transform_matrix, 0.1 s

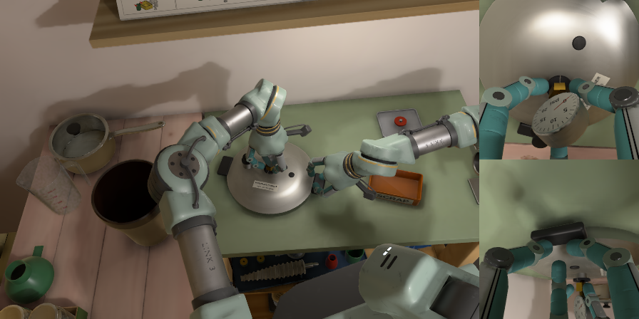R 494 -95 40, 46 32 -83, -16 95 28, 19, tips 0 -17 147, 15 9 147, -15 9 147. L 565 9 68, 0 0 -100, -95 -31 0, 27, tips 0 21 146, 19 -11 147, -19 -11 147. Base. Camera -18 187 962, 57 -10 -82, -31 -95 -10
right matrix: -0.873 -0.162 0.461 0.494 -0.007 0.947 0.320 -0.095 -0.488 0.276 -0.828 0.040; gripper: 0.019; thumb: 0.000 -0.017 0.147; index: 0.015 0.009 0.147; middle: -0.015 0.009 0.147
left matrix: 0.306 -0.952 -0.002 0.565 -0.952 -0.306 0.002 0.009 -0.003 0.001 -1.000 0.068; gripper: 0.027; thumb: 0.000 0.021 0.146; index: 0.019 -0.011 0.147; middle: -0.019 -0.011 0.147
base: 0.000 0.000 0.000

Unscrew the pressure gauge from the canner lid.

right matrix: -0.876 -0.159 0.455 0.493 -0.005 0.947 0.320 -0.095 -0.482 0.278 -0.831 0.036; gripper: 0.024; thumb: 0.000 -0.024 0.149; middle: -0.016 0.009 0.146
left matrix: 0.307 -0.952 -0.002 0.565 -0.952 -0.307 0.003 0.008 -0.003 0.001 -1.000 0.068; gripper: 0.018; thumb: 0.000 0.017 0.146; index: 0.014 -0.008 0.147; middle: -0.015 -0.008 0.147
